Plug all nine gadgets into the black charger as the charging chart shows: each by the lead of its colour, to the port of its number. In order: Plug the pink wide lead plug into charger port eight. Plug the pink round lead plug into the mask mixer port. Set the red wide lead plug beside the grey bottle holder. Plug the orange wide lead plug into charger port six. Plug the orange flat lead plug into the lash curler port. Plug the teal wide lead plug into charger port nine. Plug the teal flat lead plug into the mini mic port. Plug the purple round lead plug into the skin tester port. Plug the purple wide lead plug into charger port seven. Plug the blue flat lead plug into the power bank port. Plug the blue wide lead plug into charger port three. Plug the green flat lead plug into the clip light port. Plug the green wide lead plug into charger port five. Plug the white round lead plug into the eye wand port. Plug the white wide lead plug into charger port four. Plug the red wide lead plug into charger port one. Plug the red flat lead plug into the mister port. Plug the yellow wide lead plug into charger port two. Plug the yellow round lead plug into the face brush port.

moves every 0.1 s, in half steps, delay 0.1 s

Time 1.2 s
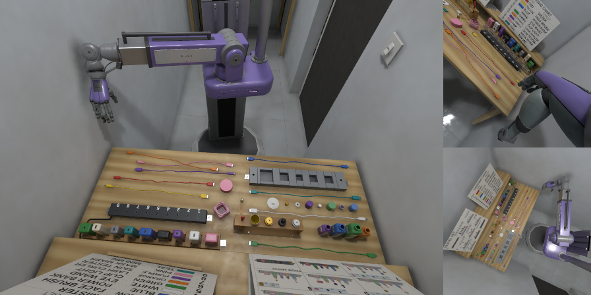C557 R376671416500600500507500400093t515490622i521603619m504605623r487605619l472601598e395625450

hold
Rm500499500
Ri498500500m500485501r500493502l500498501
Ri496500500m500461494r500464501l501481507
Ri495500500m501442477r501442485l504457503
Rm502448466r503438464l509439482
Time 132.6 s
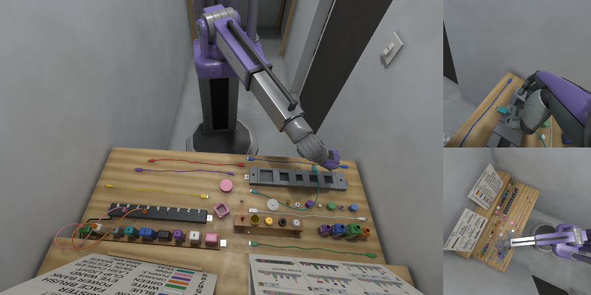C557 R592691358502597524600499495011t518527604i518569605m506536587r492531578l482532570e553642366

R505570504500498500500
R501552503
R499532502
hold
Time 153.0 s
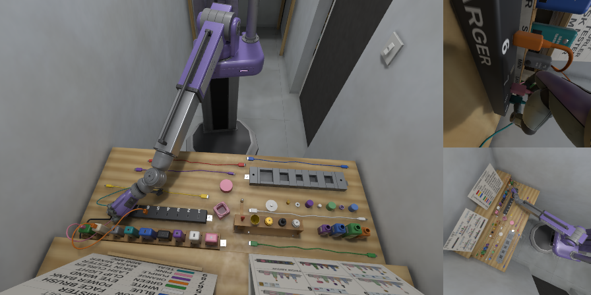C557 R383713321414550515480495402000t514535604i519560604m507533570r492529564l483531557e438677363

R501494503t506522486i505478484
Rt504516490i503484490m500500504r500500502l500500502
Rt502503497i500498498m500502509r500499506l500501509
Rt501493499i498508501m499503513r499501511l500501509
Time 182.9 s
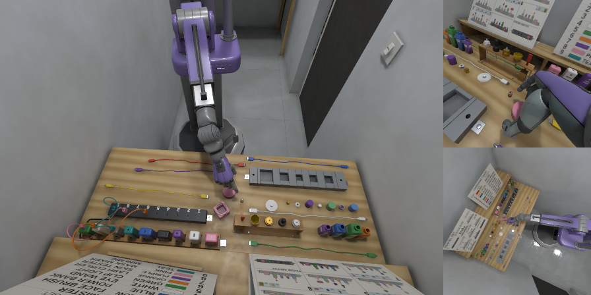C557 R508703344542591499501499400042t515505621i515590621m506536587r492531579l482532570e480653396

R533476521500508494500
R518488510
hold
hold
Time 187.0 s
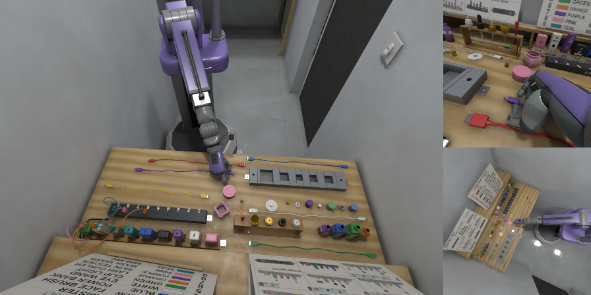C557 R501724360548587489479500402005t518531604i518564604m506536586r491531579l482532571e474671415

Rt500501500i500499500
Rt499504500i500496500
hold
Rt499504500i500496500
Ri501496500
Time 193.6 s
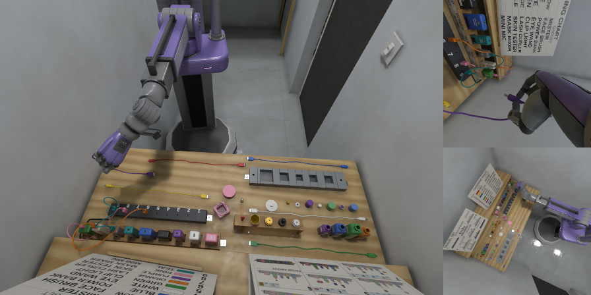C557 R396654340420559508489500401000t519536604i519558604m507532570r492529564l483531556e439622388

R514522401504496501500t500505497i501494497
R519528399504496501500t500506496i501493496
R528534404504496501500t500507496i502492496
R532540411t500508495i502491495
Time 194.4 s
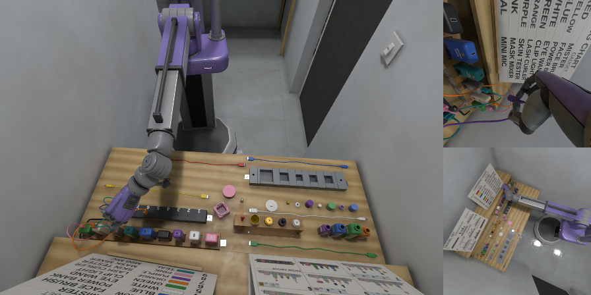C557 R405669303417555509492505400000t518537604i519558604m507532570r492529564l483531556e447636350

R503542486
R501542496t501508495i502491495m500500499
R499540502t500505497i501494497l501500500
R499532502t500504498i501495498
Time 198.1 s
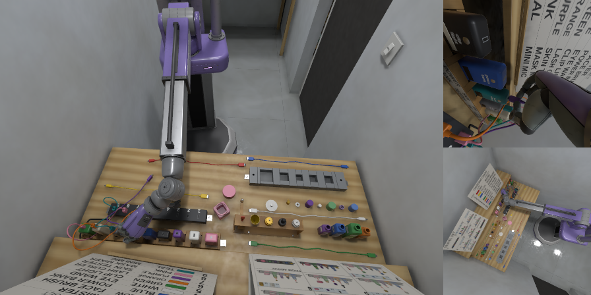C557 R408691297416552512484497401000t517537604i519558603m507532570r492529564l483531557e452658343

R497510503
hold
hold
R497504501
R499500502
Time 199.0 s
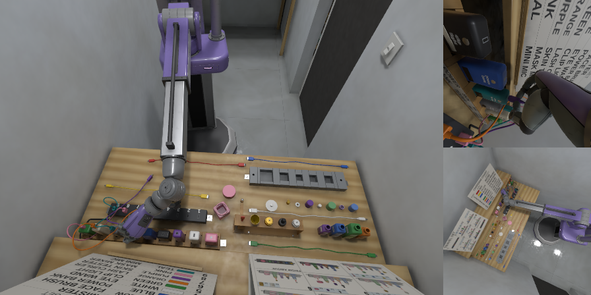C557 R408691297416552512483496401000t518537604i519557603m507532570r492529564l483531557e452657343

Rt499499500r499500500
Rr500500499
Rt500498500i500500499r500500499
Rt500497499i500502500
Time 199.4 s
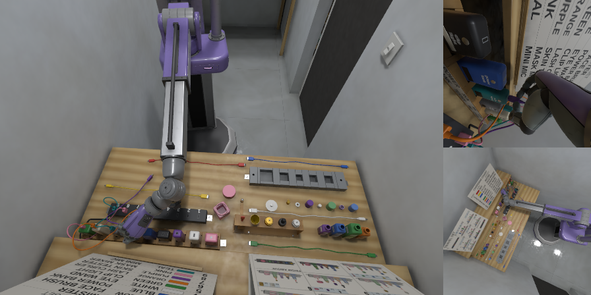C557 R408691297415552512483496401000t517536605i519560604m507532570r492529565l483531557e453657343

Rt499493501i499507501m500500503r500500503l500500503
Rt500492499i499508501m500502506r499499505l500499506
Rt500496500i499505501m500502509r499501509l499500509
Rm500502509l499500505
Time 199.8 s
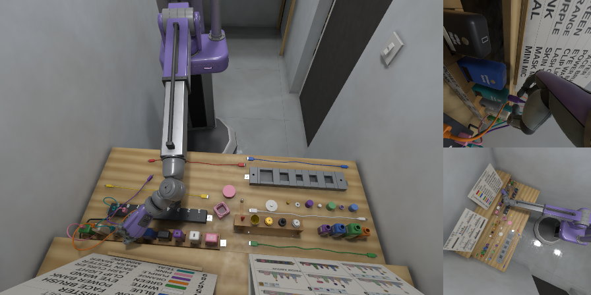C557 R408691297415552512483496401002t517531605i518564605m507532572r493529567l483531558e453657343

Rr500502505l500501503
R499496502r500501503l500501502
R506488502m499501503r500501503l500502506
R513478500m499501503
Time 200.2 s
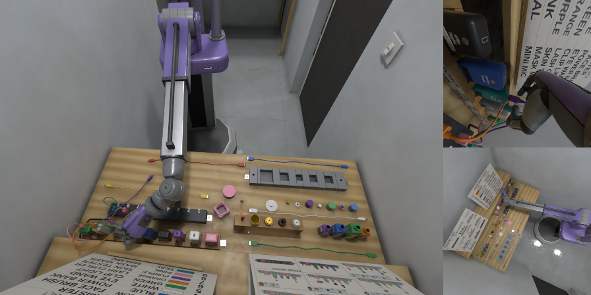C557 R408691297415552512483496401007t517528604i518567605m507534582r492530575l482531565e453657343

R522464499l500501504
R526456498m500501503
R520468498m500501503
hold
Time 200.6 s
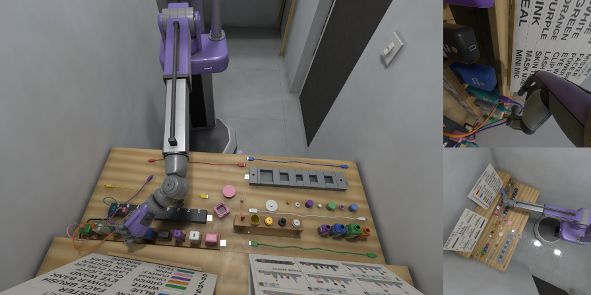C557 R412684296415552512483496401008t517528604i518567605m506535584r492531578l482532570e456652343

R499498502
hold
hold
hold
R506488525499498497500t500499500
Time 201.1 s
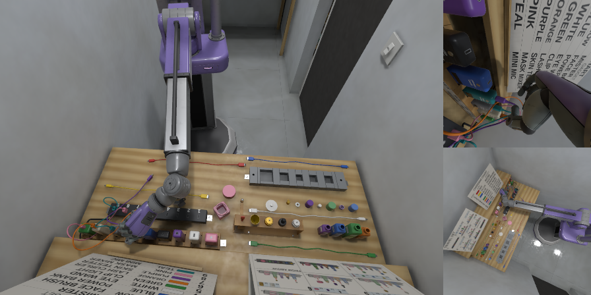C557 R413683296415552512483496401008t517528604i518567605m506536587r492531578l482532570e457650343

R513478551503494492500
R509482581510482476500
R499494599516470459500
R491504598519466449500
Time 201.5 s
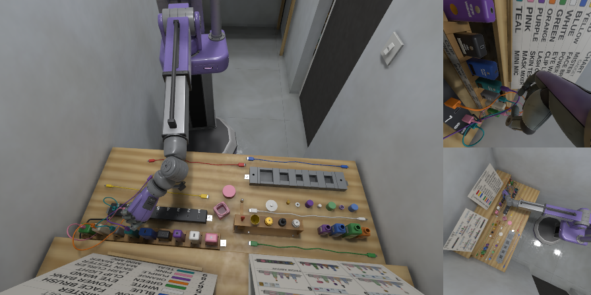C557 R415681309421561507493503400009t517528604i518567605m506536587r492531578l482532570e455644354

R488510587520464447500
R487516576520462447500
R484520573520462447500
R482522566520462447500
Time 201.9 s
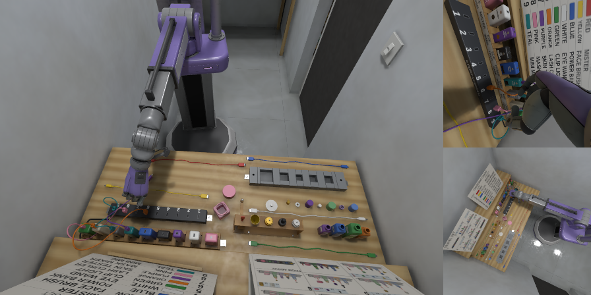C557 R414684325444583501519514403009t517528604i518567605m506536587r492531578l482532570e436635375

R483528564520462446500
R482534561520462446500
R482540561520464447500
R482552561520462447500
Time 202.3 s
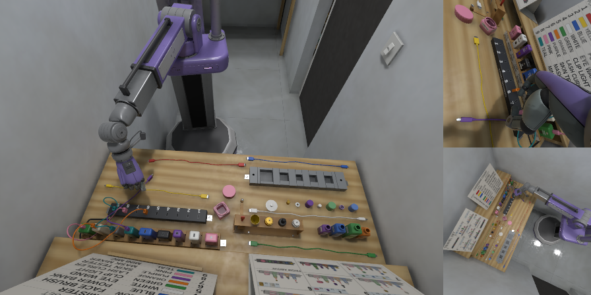C557 R412692340482598504555513417009t517527604i518567605m506536587r492531578l482532570e413635383

R480564561520464447500
R482584555516470457500
R486594548511480472500
R492582531507490485500
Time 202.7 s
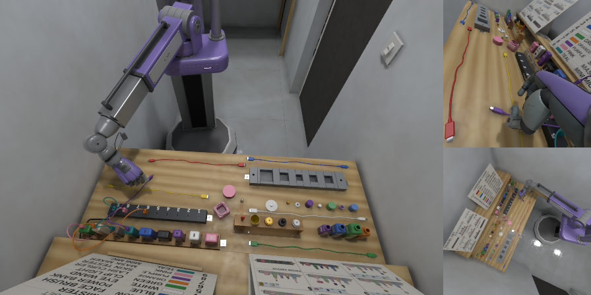C557 R410708353512598515575501434009t517527604i518567605m506536587r492531578l482532570e392651383

R495560515
R498530506
R499508502
hold
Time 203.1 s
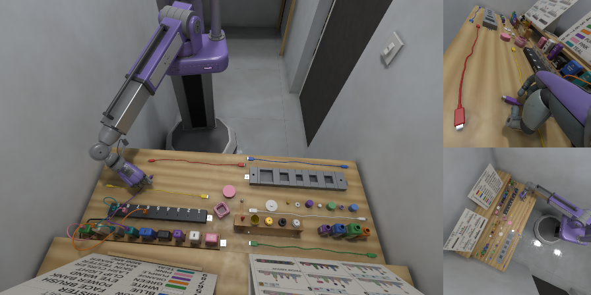C557 R409718356516597518577499436009t517527604i518567605m506536587r492531578l482532570e388664384

hold
R509508499502498501500
R513518498
R511522499502498501500
R504520499
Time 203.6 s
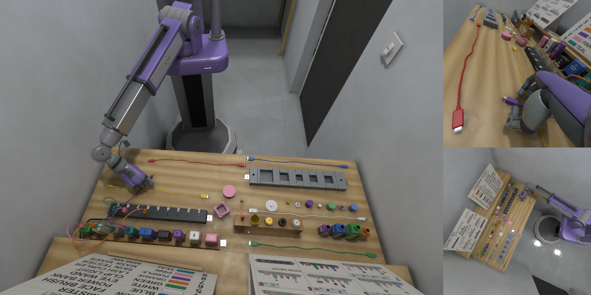C557 R410720356515597519577500437009t517527604i518567605m506536587r492531578l482532570e389665383

R500516500
R499512502
hold
Ri500501501
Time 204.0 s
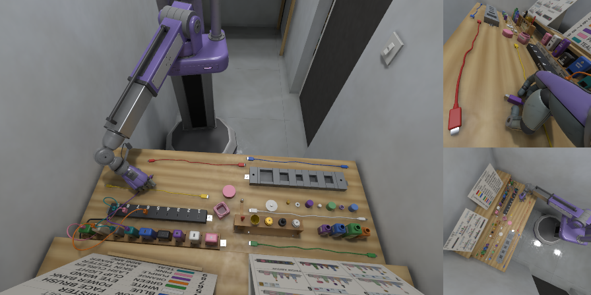C557 R411724356515597519578501437009t517527604i518567605m506536587r492531578l482532570e390668382

Rt500502500i500499500
Rt500505500i500496500
hold
Ri500496500
Rt500502500i500496500
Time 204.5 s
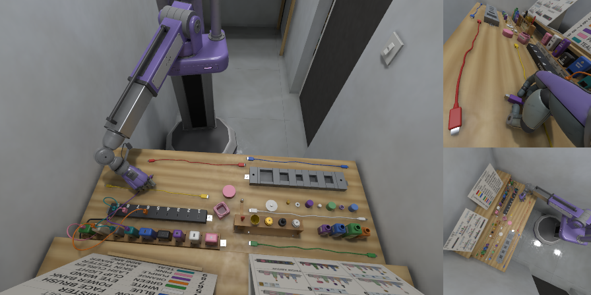C557 R411724356515597519578501437004t517531604i518565604m506536587r492531578l482532570e390669382

Rt500502500i500496499
Rt500502500i501496499
Rt500503500i501496499
Rt500503500i501496499
Rt500503500i500496499
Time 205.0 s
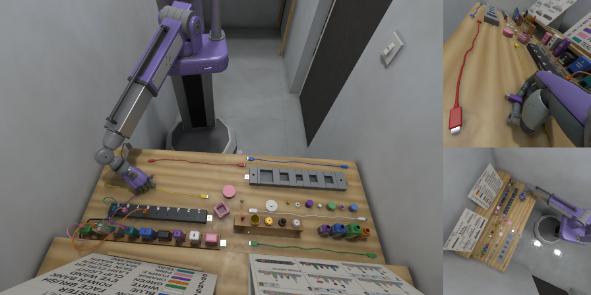C557 R411724356515597519578501437000t518534603i519559604m506536587r492531578l482532570e390669382

Rt500500501i499500500
Rt500501499i500498499m500500499r500500498l500500499
Rt500504498i501496498m500498496r500499496l501499496
Rt500505497i501494497l502499496
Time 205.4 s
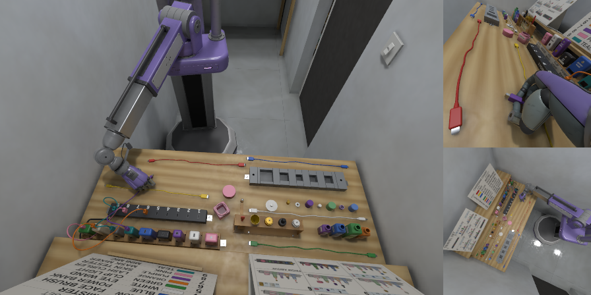C557 R411724356515597519578501437000t518535604i519558604m506536587r492531578l482532570e390669382

R500500500m500498496r500499496l502499496
Rt500506498i501493497m500498496r500499496l502500496
Rt500505498i501494497m501498496r500499496l501499496
Ri501493496m501499496r500499496l501499496
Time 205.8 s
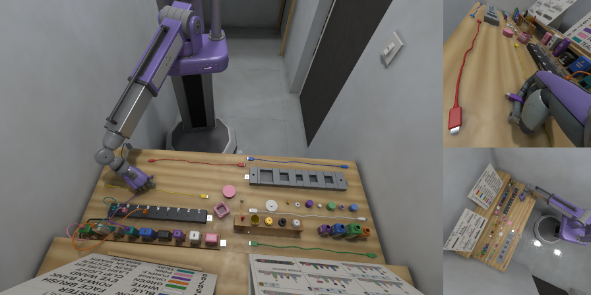C557 R411724356515597519578501437000t518537603i519557603m506534582r492530574l483531565e390669382

Rm500499496r500499496l500499496
Rt500505497m500499496r500499496
R502494501506502508500m500499496r500499496l500500498
R504486499513504519500m500499496r500499496l500501498
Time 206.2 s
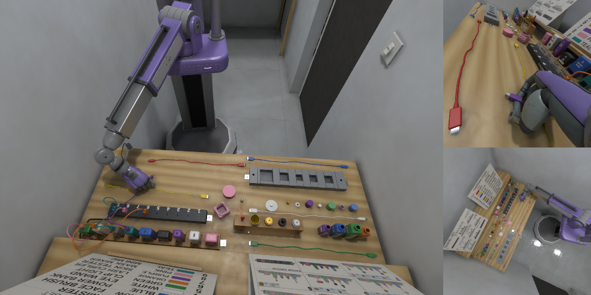C557 R411724356515597519578501437000t518537604i519557603m507532577r492529569l483530560e390669382

R509478499520506530500i501494497r500500496
R511478497528508537500t500502498i501496498m500500498
R513486498530508542500t500502499i501497498m500501499r500501499l501500502
R513496498528508541500t500502498i501496497
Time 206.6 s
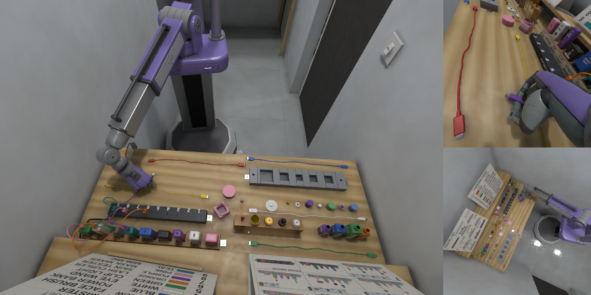C557 R411722356500595530574520435000t518537604i519557604m507531573r492528566l483531557e399661377

R513504500527506539500t500503498i501495497m500501500r499501499
R511510499523506533500t500504497i501494496m500501499r499501498l501500500
R506510500515504524500i501493496m500500498l500500499
R504506499508502513500t500504498i501495497r500500498
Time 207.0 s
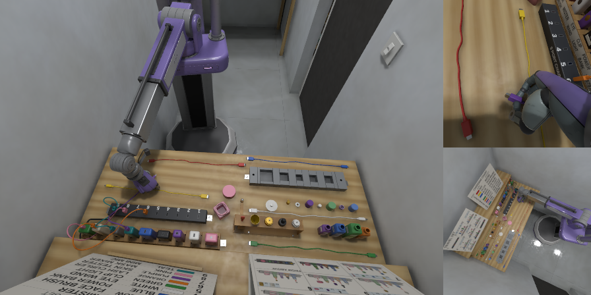C557 R413721356476583550559553439000t518537604i519557604m507532573r492529566l483531558e414659369

R502502501504500506500t500501499i500498499m500500501r500499500l500500501
Rt500499500i500501500r500500501
Ri500501500r500500501
Ri500502500
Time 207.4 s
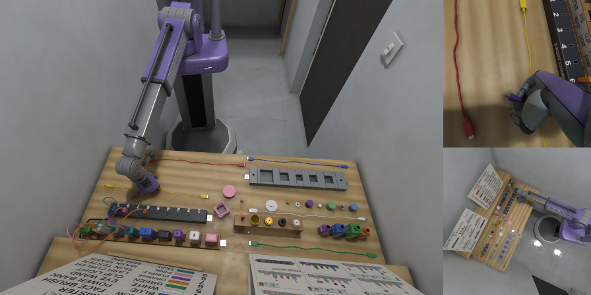C557 R414722356470578555553561442000t517537604i519557604m507532572r492529566l483531557e417660366

Rt500499499
Rt500496501i500505501
Rt500492500i499510502m500501503r500500503l500500503
Rt499489501i498514502r500501507l500500505
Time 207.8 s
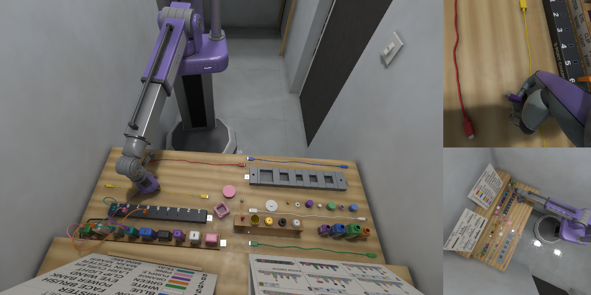C557 R413722356470578554553561441000t517535604i519558603m507533572r492529567l483531558e416660367

Rt500494500i498515501m499502511l500501509
Rt500499499i498513501r499502507
Rt500502499i498512502m500502506l499501507
Ri498512503m500501503r499501503l500500504
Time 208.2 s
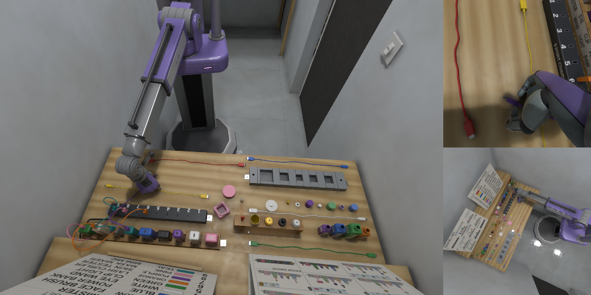C557 R413721356470579554553561441009t517526604i518566603m506534582r492530574l483531566e416660367

Rm500501503l500501502
R501506498i497512504m500501503r500500501l500501502
R501496498
R501484498499500497500i497513504m500501501
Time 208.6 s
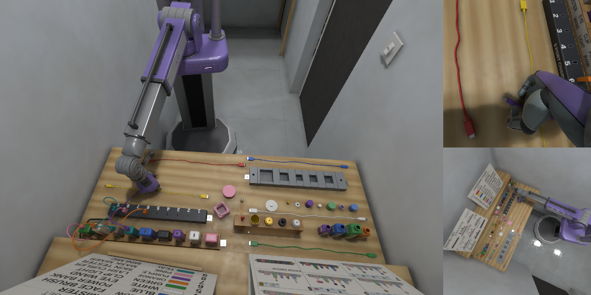C557 R414721356470579554553561441008t517527604i518567603m506535585r491531578l482532569e416659367

R500476500488504473500
R499474502476508446500i499505502
R497482503470510433500i501493499
R497496503467510434500i501490498
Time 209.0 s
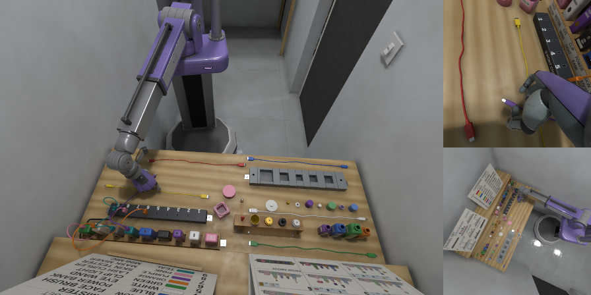C557 R415717356487587548562544435015t517527604i516579607m506536586r491531579l482532570e408656371

R495504503472510444500i501491498
R495506503478508457500i501495499
R497504503489504477500
hold
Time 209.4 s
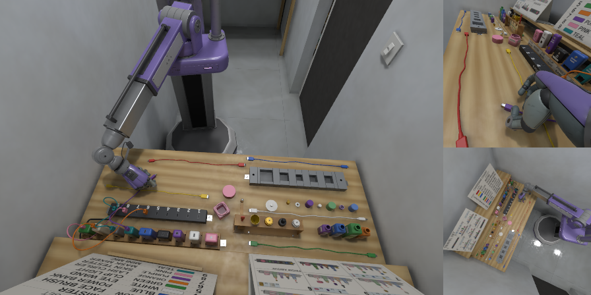C557 R415718355527592529568504426010t517527604i517570605m506536586r491531579l482532570e391665381

R499500502
hold
R499500502497502501500t500499500
R495508509487506513500i500498499r500500499
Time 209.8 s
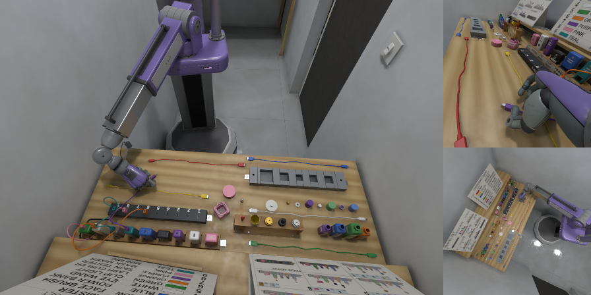C557 R415718355530591528567501426010t517527604i518569605m506536586r491531579l482532570e390666381

R491518514477508524500t501502499i501495498m500499498r500499497l501500498
R492522512481506519500t500499500i500499500m500500501r500500499l500500501
R496522505t500500501m500500501
R500518500t500500501i499502501
